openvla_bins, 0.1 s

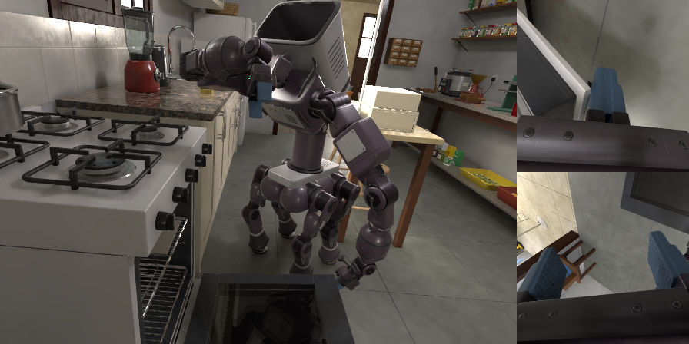R 5 -186 845, 4 97 -26, -24 26 94, 93. L 328 505 1311, -73 65 22, 68 66 32, 0. Camera 1168, 9 -92 -38

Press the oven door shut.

128 128 128 128 128 128 251 128 122 125 128 127 132 0
